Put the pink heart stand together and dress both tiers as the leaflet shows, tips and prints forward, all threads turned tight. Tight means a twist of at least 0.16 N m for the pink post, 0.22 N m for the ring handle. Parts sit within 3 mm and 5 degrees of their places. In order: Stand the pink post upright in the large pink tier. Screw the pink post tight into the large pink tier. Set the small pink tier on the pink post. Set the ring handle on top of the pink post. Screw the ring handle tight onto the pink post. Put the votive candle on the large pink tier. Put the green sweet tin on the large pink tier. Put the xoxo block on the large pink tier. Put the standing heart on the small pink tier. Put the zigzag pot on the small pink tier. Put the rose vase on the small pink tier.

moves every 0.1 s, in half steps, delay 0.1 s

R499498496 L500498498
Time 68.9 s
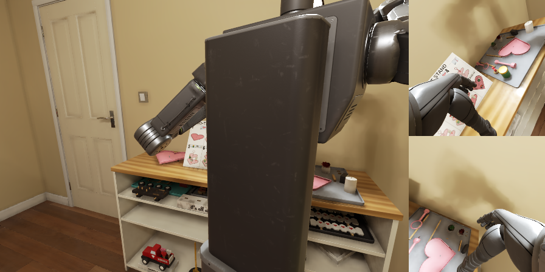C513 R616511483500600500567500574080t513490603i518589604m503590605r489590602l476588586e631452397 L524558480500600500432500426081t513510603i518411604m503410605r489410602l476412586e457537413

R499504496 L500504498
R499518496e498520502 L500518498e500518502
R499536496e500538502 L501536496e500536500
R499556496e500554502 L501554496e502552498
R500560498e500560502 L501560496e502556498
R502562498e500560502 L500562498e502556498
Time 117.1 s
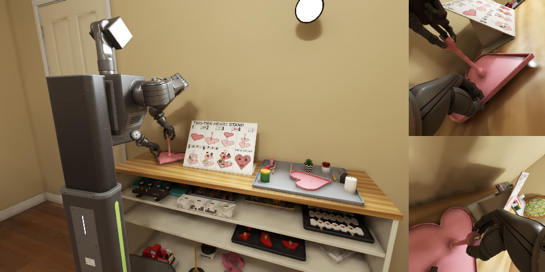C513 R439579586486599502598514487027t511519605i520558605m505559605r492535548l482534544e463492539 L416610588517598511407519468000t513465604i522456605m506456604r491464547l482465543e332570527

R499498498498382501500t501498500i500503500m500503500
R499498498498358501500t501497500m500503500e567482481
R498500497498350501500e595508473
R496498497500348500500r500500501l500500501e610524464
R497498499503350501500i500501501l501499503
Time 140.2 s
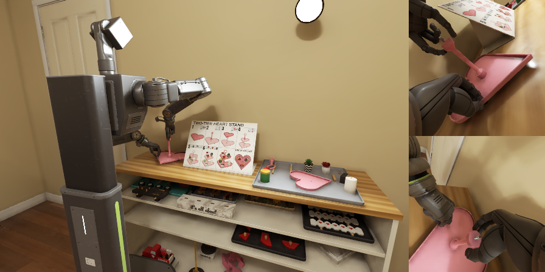C513 R439579585503599487481514597032t512517604i520561605m505562605r492534555l482533550e495498526 L416610587517598511407519468000t511465604i518455605m505456604r491464547l482465543e332570527

Rt501512497i499495499m500495498r500500498l500500498
Rt502519494i498492497m500492496 Li500516492m499522483
Rt502520493i499490497m500490496r500500497l501500498 Li501517491
R499500498500510500500t502520493i499488497m500489496l501501498
R500498500500526500500r500500498e489500509 Li498511495
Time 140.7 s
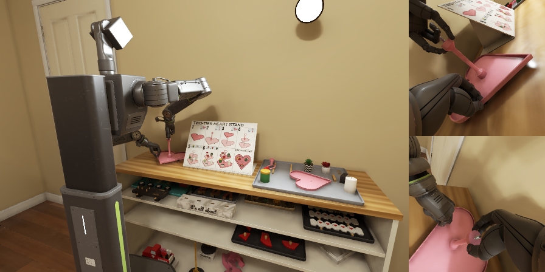C513 R439579585503599487481514597024t513522604i520559605m505559604r492533553l482533548e495498526 L416610587517598511407519468000t512465604i519456605m505456604r491464547l482465543e332570527

R500498500500542500500m499489497r500500498l500500498
R500498500500552500500t503521493r500500498l500500498
R502498499500556500500
R502498499500558500500t506521493r500500498l500500498e476506515
R502498499500548500500
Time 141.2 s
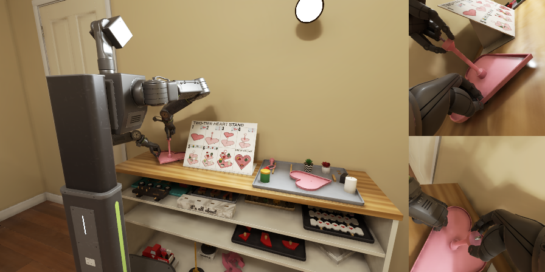C513 R438579586498599486510514599023t508522603i521557605m505558605r492533550l482534545e492499528 L416610587517598511407519468000t512465604i519455605m505456604r491464547l482465543e332570527

R502498499500532500500t509521493r500501498l500501498
hold
Rt512522493
hold
Rt513522493m500491497r499501499
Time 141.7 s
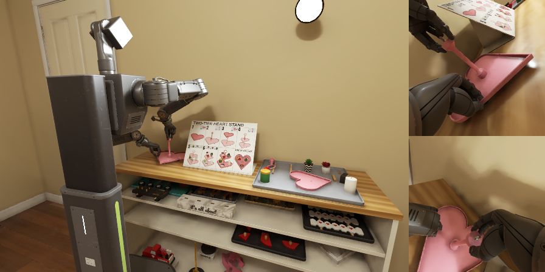C513 R439579586496599487527514595022t507522603i521556605m505557605r492534548l482535543e491500529 L416610587517598511407519468000t512465604i519455605m505456604r491464547l482465543e332570527

R500500500499498498500t510517495i498493498m500493497r500501499
R500500500499484498500t503506499i499498499m500498499r500501500
R502500499500468500500t499500500i500501500m500501500r500499501 Lt503473485i499509496m499517488
R502498499500462500500t500499500m500502500 Lt500490496i500503499m500506497
R501496497500466500500t500499499i500502500m500502500 Lt500501500i500499500m500499500
R501482497500478500500t500499499i500503500m500503500 L499500498i499499500
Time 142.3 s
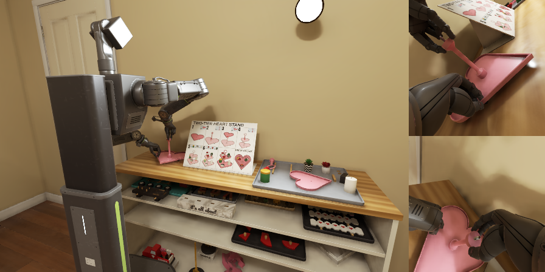C513 R439579586498599486512514598026t507519604i521558605m505558604r492534548l482535543e493499528 L416610587517598511407519468000t512466604i520455605m505455604r491464547l482465543e332570527

R501466497t501494500i500506500m500506500r500500501l500500501e504478495 L499498498t499501500i500498500m500498500
R499456498t503494501i499506501m500505501r500500503l501498502e503472496 L499484498t500502500i500497500m500498500
R503454496500498500500t505502502i499498501m500498501r500500507l500498507e507468492 L499470498t500506500i500494500m500494500r500501501l500501501
R519454489503492501500t504505501e526470477 L499460498t500510500i500490500m500491500r500500503l500500502
R544454476507482501500t503506500m500495500e551472456 L502462495t501504500i500497500m500497500r500501504l500501503
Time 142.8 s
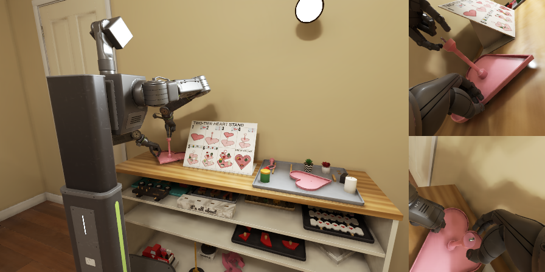C513 R439572586499599486504514599033t511516605i520562606m505562605r492534553l482532547e495494526 L416607587516598511407519468008t512470604i520450605m505450605r491464548l481465543e331570528

R581452453513470502500m500498499e590474416 L513466479502498499500t501506500i500495500m500495500r500501502l501502504
R612454429516458505500t501510498i499495499m500495499r500500499l501501499e616476376 L531474457502496499500r500502504l501502504
R632464408519452505500t500501500i500498500m500499500r500499500l501500500e626490343 L559478429503492501500r500501504l500500503
R639480396521448504500t501509498i499494499m500495499r500500499l500500499e619510319 L581478407503490501500m500499501r500501504l500500502
R639500391521446504500t500497501i500501500m500500501r500500501l500500501e605542302 L599476395503488501500r500500502
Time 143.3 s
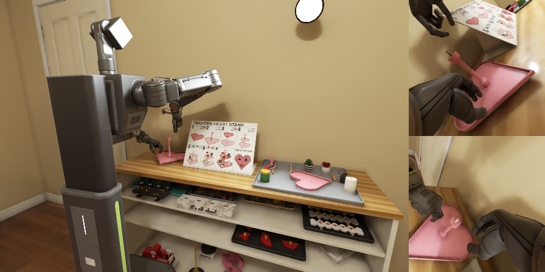C513 R457564575499600496481504598019t513524604i520556605m505557605r492533555l482533550e516490502 L421602581516598512408519466021t513477604i520444605m505444605r491466554l482467548e335573523

R636522390522446506500i500501500e581566300 L607476395503488501500r500500501l501500501e580530451
R630544391521448504500e555572310 L614474400502488499500e576514481
R623560395521450504500e529566330 L616472408502488499500e575498511
R617576398520452503500e510562357 L621468412503488498500e585496510
R615586402520452503500 L620468415504488500500e604498490
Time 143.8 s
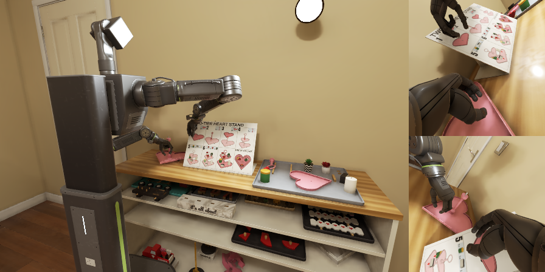C513 R486572552494599510445488582021t513522605i520557605m505556606r492534556l482533550e527503466 L446597559514598515412520457022t513478604i520443605m505444605r491466555l482467550e350576519

R609592408520454503500 L618466421504488500500e610494485
R600590417520458503500 L611466427502490499500e603484500
R580576433517468502500 L591472441502492499500e582476521
R559558454514476501500 L567480456502494499500e559474529
R533534473509486500500 L539488471e538482523
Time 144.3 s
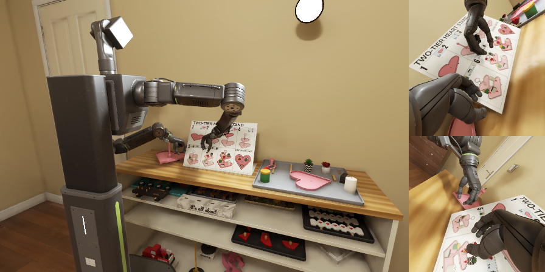C513 R504588538488598518427479565021t513522605i520557605m505556606r492534556l482533550e527509455 L466591547513597518415520452022t513478604i520443605m505444605r491466555l482467550e369573520

Le519490514
R503504494502496499500
hold
L497498499
hold
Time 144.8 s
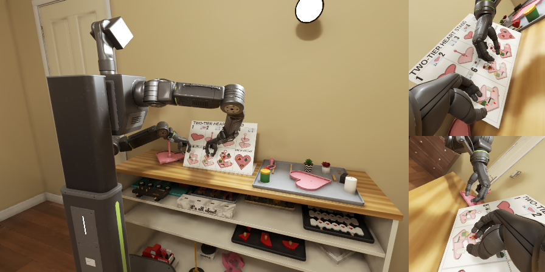C513 R507591535487597521423477560021t513522605i520557605m505556606r492534556l482533550e527510455 L470590544513597519415521451022t513478604i520443605m505444605r491466555l482467550e371572521

hold
hold
R496498500 L496500500
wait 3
L497498499
B500495498
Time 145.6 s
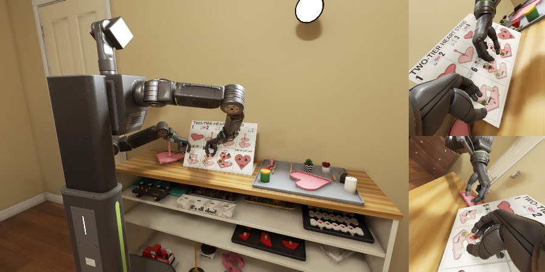C513 R507591535487597521423477560021t513522605i520557605m505556606r492534556l482533550e527510455 L470590544513597519415521451022t513478604i520443605m505444605r491466555l482467550e371572522

B499486494
B499474490
R504502495500500500500 B498463486
B498454482
B497448479
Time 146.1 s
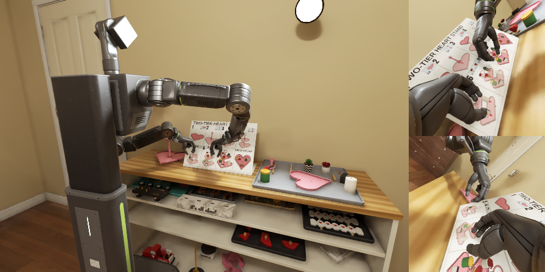C513 R523591526488597521426477563021t513522605i520557605m505556606r492534556l482533550e540510446 L486590537514597518413521455022t513478604i520443605m505444605r491466555l482467550e387572518

R499498498 B497445477
B496443477
B496443477
B496447479
B497453481
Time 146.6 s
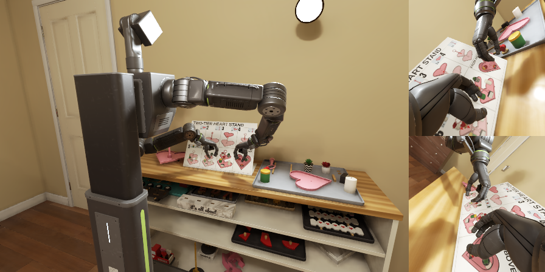C513 R552591507490597522431477568021t513522605i520557605m505556606r492534556l482533550e564510423 L515590520515597517410521461022t513478604i520443605m505444605r491466555l482467550e417572508

B498461484
B499470488
B499481492
B500491496
B501493497
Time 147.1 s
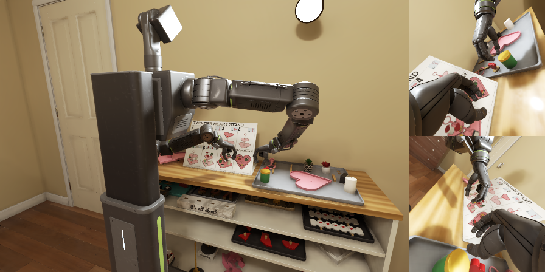C513 R569591494490597522434477571021t513522605i520557605m505556606r492534556l482533550e576510412 L533590509516597517409521465022t513478604i520443605m505444605r491466555l482467550e432572502

B502485494
B503472489
B504461485
B504453481
B505447479
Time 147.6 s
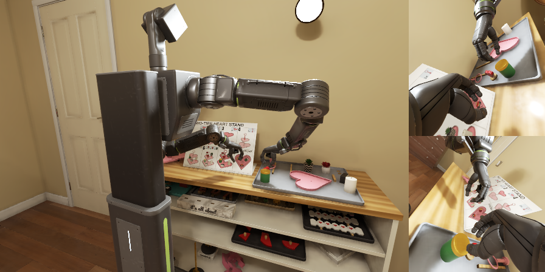C513 R581591486492597522436478574021t513522605i520557605m505556606r492534556l482533550e588510402 L546590502517597516408521468022t513478604i520443605m505444605r491466555l482467550e449572497

B505444477
B506443477
B505444478
B505448479
B504454482
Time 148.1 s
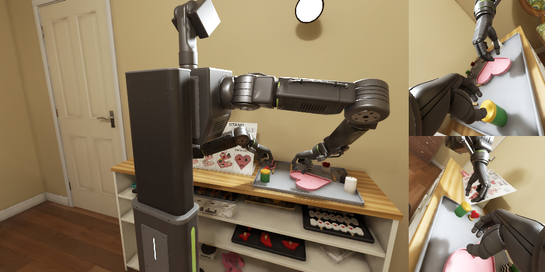C513 R612591465493597523442477578021t513522605i520557605m505556606r492534556l482533550e611510380 L578590483518597515405521476022t513478604i520443605m505444605r491466555l482467550e479572487

B504463485
B503473489
B502484493
hold
hold
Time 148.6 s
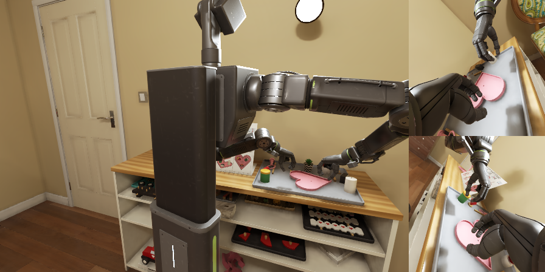C513 R627591452494597523446477581021t513522605i520557605m505556606r492534556l482533550e621510370 L594590472518597514404521480022t513478604i520443605m505444605r491466555l482467550e492572481

hold
hold
hold
hold
hold
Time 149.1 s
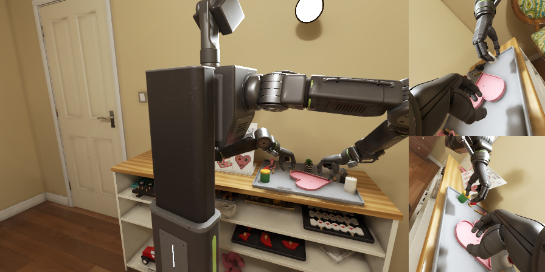C513 R626591453494597523446477581021t513522605i520557605m505556606r492534556l482533550e621510370 L593590473518597514404521480022t513478604i520443605m505444605r491466555l482467550e493572481

hold
R514504526 L514506524e515484531
R533512553 L534514551e530464561
R558522587e527542591 L559524586e548438595
R572528608e522560608 L573530607e559418604
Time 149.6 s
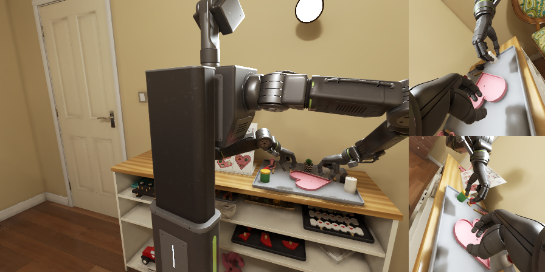C513 R629592457494597523445477581021t513522605i520557605m505556606r492534556l482533550e623512378 L596592477518597514404521480022t513478604i520443605m505444605r491466555l482467550e496568489

R566526602e513566600 L567528604e558418590
R551520583e504558583 L552520585e547430563
R529510549 L530510553e530454536
L512502525
R503500506
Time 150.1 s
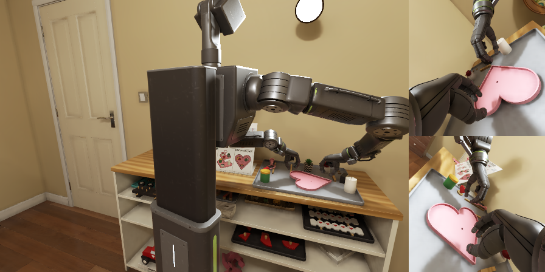C513 R641597474494597523445477581021t513522605i520557605m505556606r492534556l482533550e625522393 L608597494518597514404521480022t513478604i520443605m505444605r491466555l482467550e504556501

hold
hold
hold
R500522500501500501500t500502500i500498500m500499500 L500520500500500503500t500496501i500504501m500504500e513494498
R501544501503500503500t501511497i500495499m500494498r500500499l500500499e491542522 L501540499502498507500e520488497
